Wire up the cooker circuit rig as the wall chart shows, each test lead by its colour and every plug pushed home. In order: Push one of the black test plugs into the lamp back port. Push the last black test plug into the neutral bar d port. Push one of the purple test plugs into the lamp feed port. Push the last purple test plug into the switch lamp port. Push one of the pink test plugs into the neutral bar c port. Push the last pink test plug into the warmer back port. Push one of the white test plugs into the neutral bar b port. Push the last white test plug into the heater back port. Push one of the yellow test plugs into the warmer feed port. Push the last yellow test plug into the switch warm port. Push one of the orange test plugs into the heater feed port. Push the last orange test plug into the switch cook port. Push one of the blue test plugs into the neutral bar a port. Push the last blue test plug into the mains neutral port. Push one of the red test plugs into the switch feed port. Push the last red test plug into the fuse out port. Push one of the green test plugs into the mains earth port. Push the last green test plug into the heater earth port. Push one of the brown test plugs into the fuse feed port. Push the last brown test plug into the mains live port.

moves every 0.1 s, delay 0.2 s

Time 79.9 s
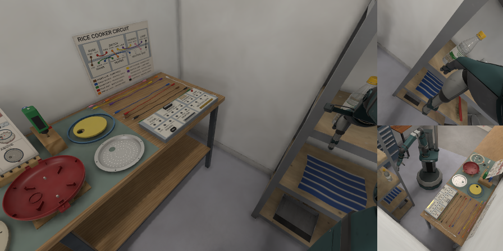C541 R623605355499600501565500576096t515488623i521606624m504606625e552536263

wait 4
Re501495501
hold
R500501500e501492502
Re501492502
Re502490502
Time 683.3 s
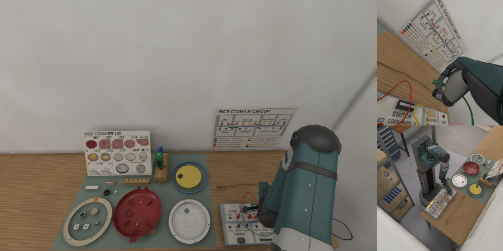C541 R591709355530591529520464591000t518535607i518556609m507545564e578583325

R498508484494490484500
R498508484494490484500
R498508484494491484500
R498507484493491484500
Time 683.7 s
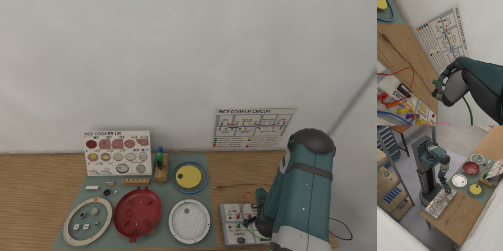C541 R591712348547584527499470595000t518535607i518556609m507545564e579588327

R499508483493491484500
R499508483494491484500
R499508484494491484500
R499509484494491484500
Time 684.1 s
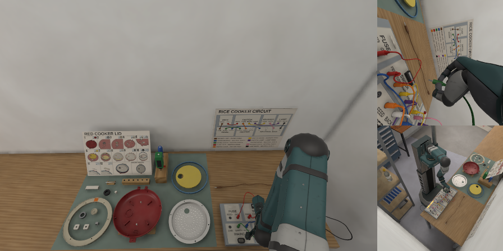C541 R590714342562574527480482596000t518535607i518556609m507545564e580595329

R499515483494491484500
R499522484494492485500
R499530490496495490500
R500534495498498495500
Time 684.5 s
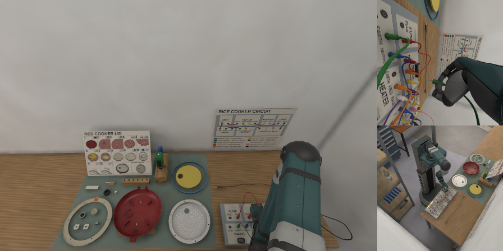C541 R590720335574561530465497594000t518535607i518556609m507545564e582608331

R500529498
R500521499
R499511500
hold
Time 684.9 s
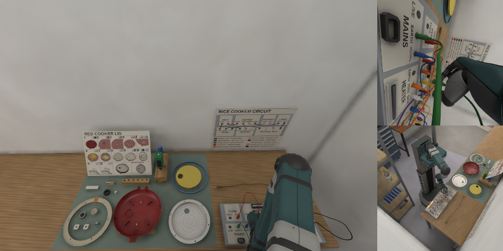C541 R590732334576558530463500593000t518535607i518556609m507545564e583621332

hold
hold
hold
R500500501500500500500
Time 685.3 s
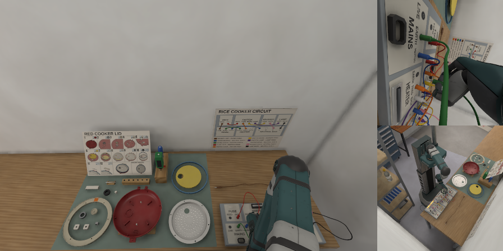C541 R590733334576558530463500593000t518535607i518556609m507545564e582622332

hold
R500504501
R499513501500499499500
R498518501501498498500
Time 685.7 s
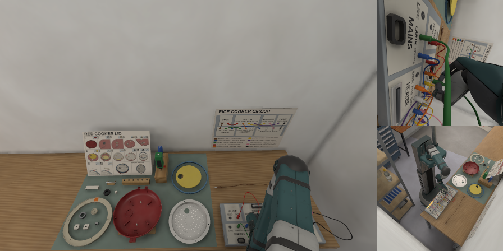C541 R590733334576558530463500593000t518535607i518556609m507545564e582623332

R498516501501498498500
R499511501
R499506500
R499503500
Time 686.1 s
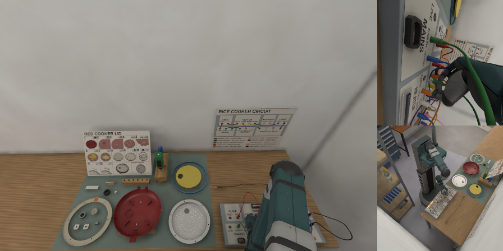C541 R590740334576556532461500592000t518535607i518556609m507545564e581630332

R499502499
R500502499
R499502498
R499502497
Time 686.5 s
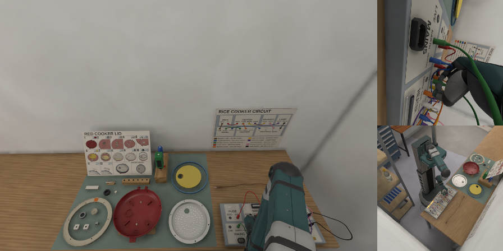C541 R589740334576556532461499592000t518535607i518556609m507545564e581631332

R499501497
R499501498
R499501498
R500501499
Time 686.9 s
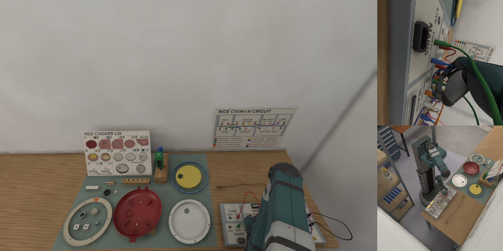C541 R589741334576556532461499592000t518535607i518556609m507545564e581632332

R501501500
R501502501
R501502501
R501501502
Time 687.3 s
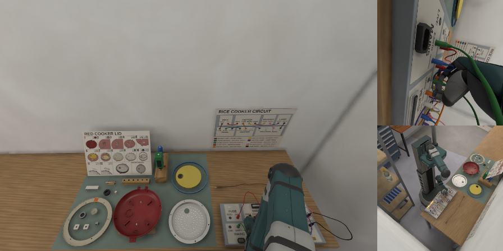C541 R589741333576556532461500592000t518535607i518556609m507545564e581632332

R501501502
hold
hold
hold
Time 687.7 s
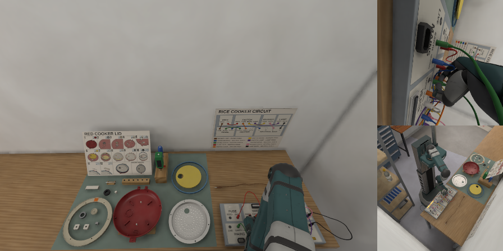C541 R589742334576556532461500592000t518535607i518556609m507545564e581632332

hold
R501502500498503505500
R502504499496505510500
R501505499497504508500
R500507498
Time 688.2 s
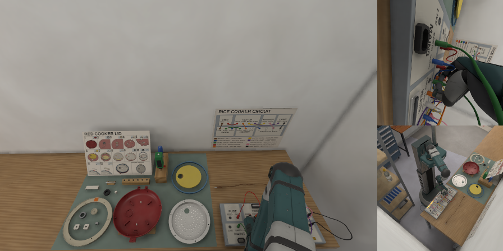C541 R589742333573562528464500593000t518535607i518556609m507545564e582629332

R500509498
R500510498
R500510499
R500508499
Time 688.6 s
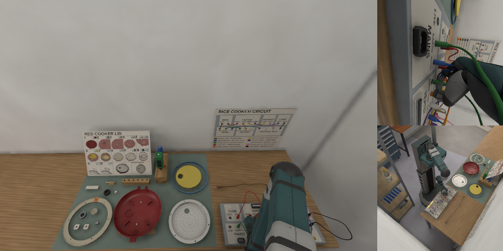C541 R589745333572564527465499594000t517535607i518556609m507545564e582631332

R500505499
R501503499
R501502499
R501500500
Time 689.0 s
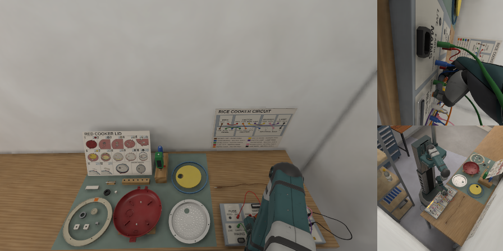C541 R589745333572564527465499594000t516535607i518556609m507545564e581631332

R501499500
R501498500
Rt503518489i504481487m500501499
Rt503518489
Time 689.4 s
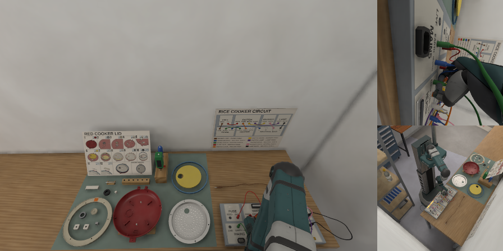C541 R589745333572564527465500594000t517535607i518556609m507545564e582630332

Rt503520487i505480485m500500499
Rt503522485i505478483
hold
hold
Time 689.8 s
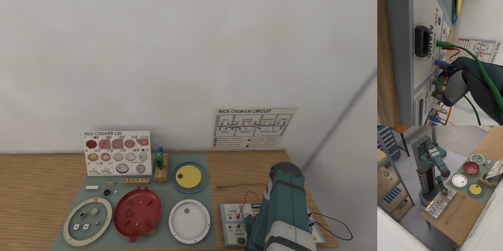C541 R589745333572564527465500594000t517535607i518556610m507545562e582630332

hold
hold
Rt503516490i504485488m500499503
Rt501504496i501499495m500498507
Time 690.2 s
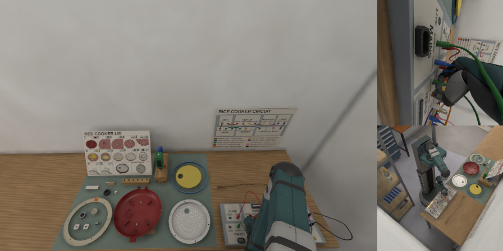C541 R589745333572564527465500594000t517535607i518556610m507545562e582630332

Rt500494500i499509498m500500508
Rt500492500i499511498m500500508
Rt500491501i499511500
Rt500496500i499509500m500499503
Ri499508501m500500502
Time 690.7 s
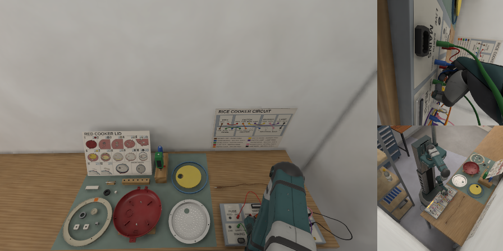C541 R589745333572564527465500594008t517530607i518562607m507544572e582630332

Rt500501500
hold
Ri499506502
hold
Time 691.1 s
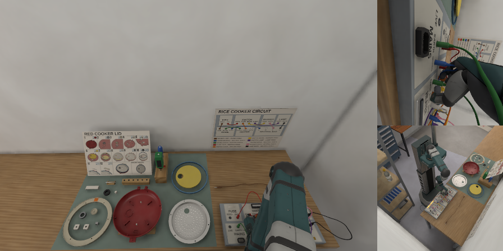C541 R589745333572564527465500594012t517528607i518566606m507544574e581630332

R501500500i498505503
R494496498500499500500
R488489496500497500500
R488476497499497500500
R492465501500497500500i499500500
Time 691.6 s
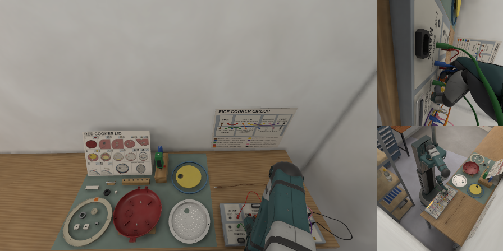C541 R587743332571564528464499593014t517528607i517569609m507544574e580630333

R498458505500499500500i500497499
R503455509i501495499
R504454513500500501500i501496499
R501455517500500504500
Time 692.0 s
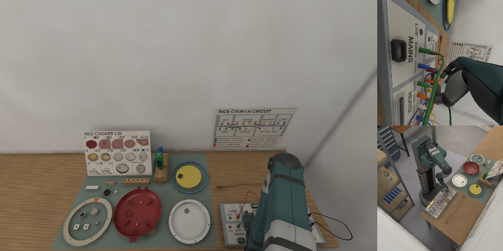C541 R584728333570564530461500592014t517528607i517569609m507544574e578612334

R492464526499501509500i500499499
R484476534498501515500
R477489540498502518500
R474497541497504519500
